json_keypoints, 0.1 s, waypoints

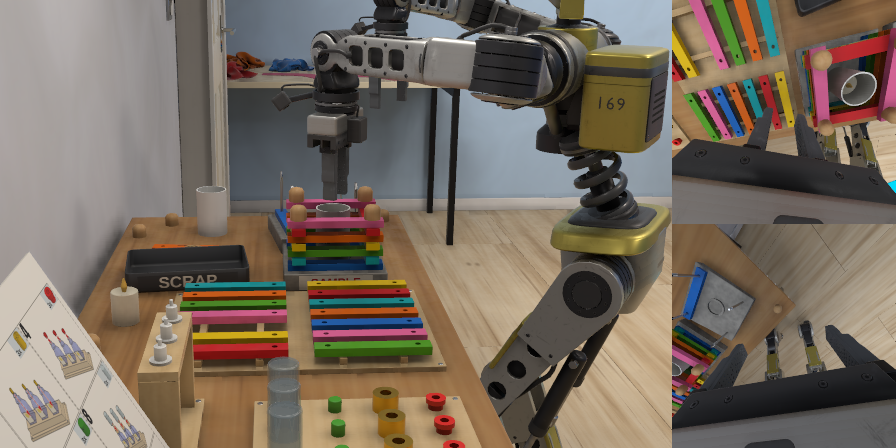R 402 -30 243, 0 0 -100, 0 -100 0, 110. L 254 443 174, 0 0 -100, 13 -99 0, 32. Base. Camera -416 1614 509, 48 -83 -28, -87 -50 1
{"right": {"points": [402.4, -30.4, 362.9, 402.3, 34.7, 243.0, 402.3, -95.3, 242.9]}, "left": {"points": [253.8, 443.5, 293.9, 257.5, 417.7, 173.9, 250.6, 469.0, 173.8]}, "base": [0.0, 0.0, 0.000]}

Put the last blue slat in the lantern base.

{"right": {"points": [402.4, -30.3, 363.1, 402.4, 34.8, 243.1, 402.3, -95.2, 243.1]}, "left": {"points": [185.7, 509.7, 260.5, 195.2, 485.6, 140.5, 175.7, 533.6, 140.5]}, "base": [0.0, 0.0, -0.001]}
